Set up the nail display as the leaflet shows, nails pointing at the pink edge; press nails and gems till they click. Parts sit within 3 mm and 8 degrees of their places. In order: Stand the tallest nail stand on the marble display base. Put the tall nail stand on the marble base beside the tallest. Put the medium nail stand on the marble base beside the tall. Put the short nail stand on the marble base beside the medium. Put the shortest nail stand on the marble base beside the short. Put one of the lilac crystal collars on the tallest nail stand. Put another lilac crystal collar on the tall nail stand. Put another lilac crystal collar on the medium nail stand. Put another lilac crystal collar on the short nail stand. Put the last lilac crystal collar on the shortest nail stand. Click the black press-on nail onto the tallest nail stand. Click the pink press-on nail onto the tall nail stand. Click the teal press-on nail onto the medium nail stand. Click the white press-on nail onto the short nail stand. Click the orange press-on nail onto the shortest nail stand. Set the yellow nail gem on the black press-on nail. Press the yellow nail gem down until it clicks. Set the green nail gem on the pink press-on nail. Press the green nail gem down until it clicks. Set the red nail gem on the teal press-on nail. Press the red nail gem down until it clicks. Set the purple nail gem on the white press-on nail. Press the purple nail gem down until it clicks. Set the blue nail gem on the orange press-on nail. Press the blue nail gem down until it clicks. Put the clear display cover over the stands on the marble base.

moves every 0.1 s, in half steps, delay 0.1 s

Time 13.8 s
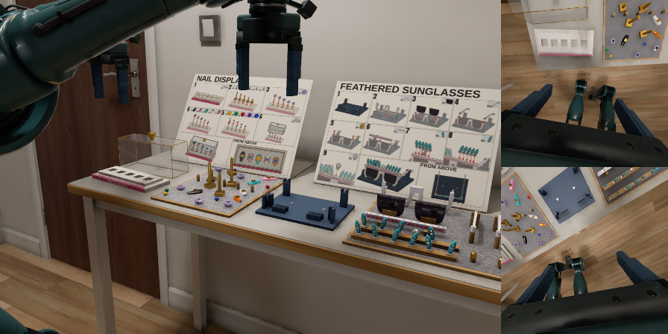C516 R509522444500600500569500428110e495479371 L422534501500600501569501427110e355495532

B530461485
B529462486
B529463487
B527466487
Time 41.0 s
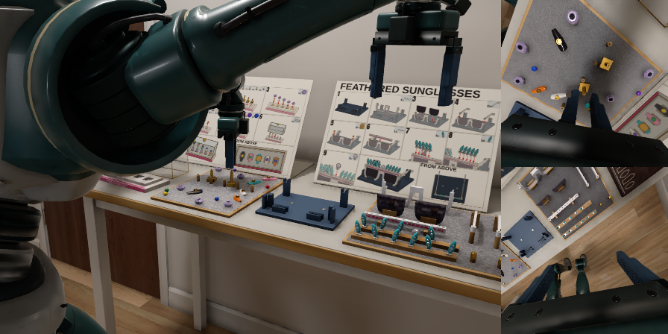C516 R561522421500600500561500421110e540479350 L487579518499600501513499599020e413514527

hold
hold
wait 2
L500514500
L500526500
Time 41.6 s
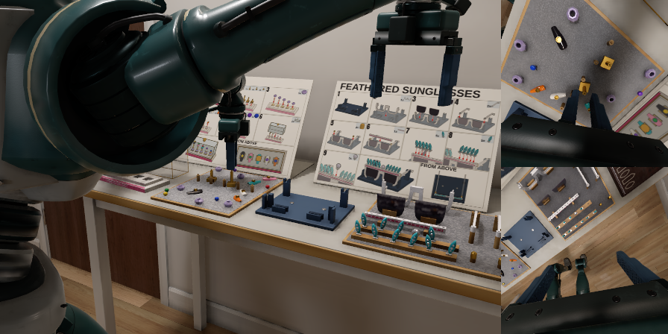C516 R561522421500600500561500421110e540479350 L487579518499600501513499599020e414514527

L500534500
L500532500
L500526500
L500516500
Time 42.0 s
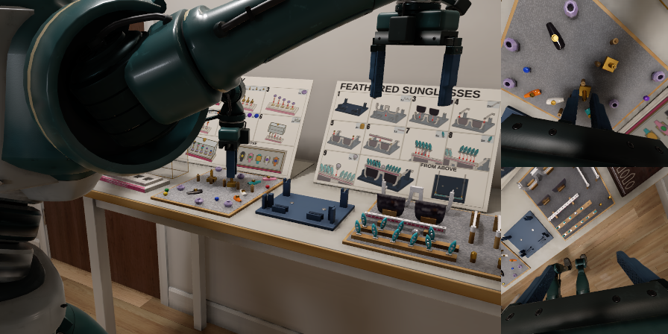C516 R561522421500600500561500421110e540479350 L487585518499600501513499599020e414517526

L500510500
L500506500500498500479
hold
hold
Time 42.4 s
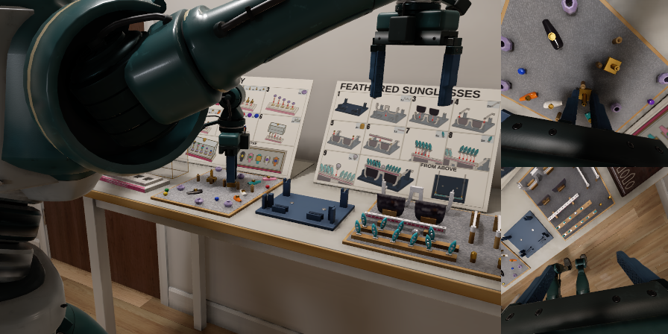C516 R561522421500600500561500421110e540479350 L487588518499600501512499599020e415518526

hold
hold
hold
L500496500
L500478500
